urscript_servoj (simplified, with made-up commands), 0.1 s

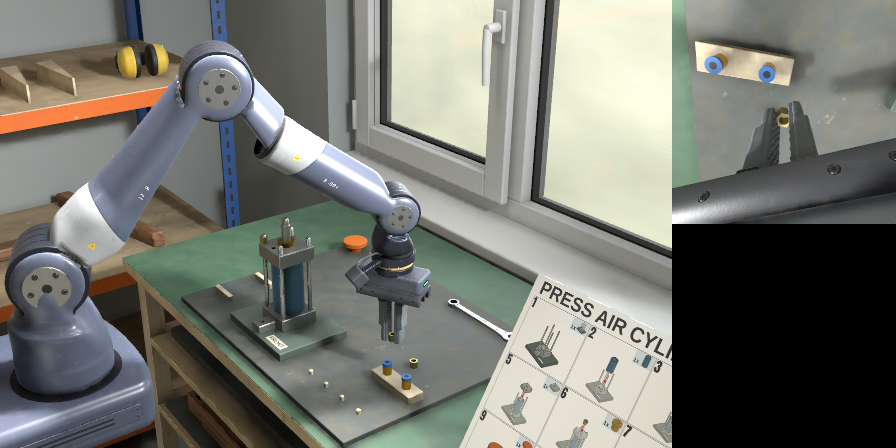R joints 22 50 76 0 55 -49, 538 -192 82, 0 1 -100, -44 90 0, 12. Torso joints 471. Base. Camera -233 -1166 826, 52 76 -40, 82 -57 -2
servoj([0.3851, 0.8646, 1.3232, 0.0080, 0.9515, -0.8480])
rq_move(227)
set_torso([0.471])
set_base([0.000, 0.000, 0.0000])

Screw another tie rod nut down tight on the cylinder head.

servoj([0.3341, 0.7858, 1.3763, 0.0081, 0.9800, -1.1761])
rq_move(255)
set_base([0.000, 0.000, 0.0003])
